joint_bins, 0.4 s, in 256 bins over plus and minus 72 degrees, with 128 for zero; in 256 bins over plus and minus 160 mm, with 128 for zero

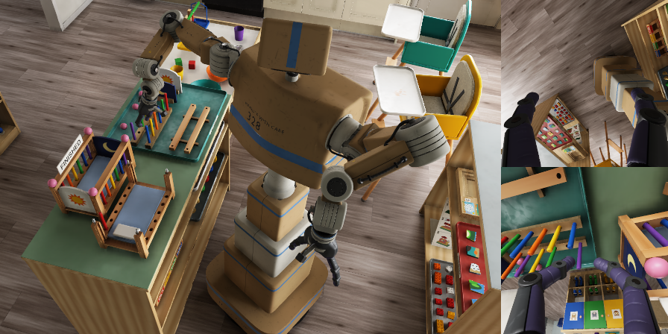R joints 93 101 -117 120 -69 -32 92, 192 -591 189, 9 -33 -94, 96 27 0, 26, tips 0 -22 146, 0 21 147. L joints -19 144 18 120 -51 37 -118, 324 373 414, 0 0 -100, 0 -100 0, 126, tips 0 75 146, 0 -74 147. Torso joints 657. Base. Camera 861 604 1439, -49 -43 -76, -69 72 4

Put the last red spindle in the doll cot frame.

127 150 127 115 135 131 121 52 128 128 128 128 128 128 128 128 128 128 128 128 128 255 128 128 128 128 128 128 127 128 128 128
